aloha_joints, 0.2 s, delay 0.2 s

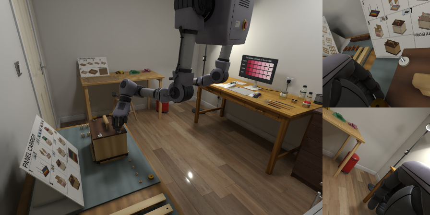R joints -3 -7 81 -64 -55 79, 463 -328 231, 17 -27 -95, 57 -76 32, 12, tips 15 34 124, 22 60 125, 5 61 126, -11 40 66, -27 38 60. L joints -6 5 89 -28 -100 116, 310 406 199, 1 0 -100, 46 -89 1, 19, tips 15 -29 124, 22 -62 125, 5 -63 125, -12 -42 56, -28 -40 51. Torso joints 789. Base. Camera -397 884 669, 60 -70 -39, -75 -66 2
[-0.101, 0.083, 1.556, -0.491, -1.742, 2.032, 0.19, 0.015, -0.029, 0.124, 0.022, -0.062, 0.125, 0.005, -0.063, 0.125, -0.012, -0.042, 0.056, -0.028, -0.040, 0.051, -0.057, -0.122, 1.409, -1.111, -0.952, 1.378, 0.12, 0.015, 0.034, 0.124, 0.022, 0.060, 0.125, 0.005, 0.061, 0.126, -0.011, 0.040, 0.066, -0.027, 0.038, 0.060, 0.789, 0.000, 0.000, 0.000]

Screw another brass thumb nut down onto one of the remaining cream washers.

[-0.093, 0.082, 1.530, -0.489, -1.731, 2.036, 0.04, 0.015, -0.043, 0.120, 0.021, -0.055, 0.123, 0.005, -0.057, 0.123, -0.012, -0.043, 0.055, -0.027, -0.040, 0.051, -0.057, -0.122, 1.409, -1.111, -0.952, 1.378, 0.13, 0.015, 0.033, 0.124, 0.022, 0.060, 0.125, 0.005, 0.060, 0.126, -0.011, 0.040, 0.066, -0.027, 0.038, 0.060, 0.789, 0.000, 0.000, 0.000]
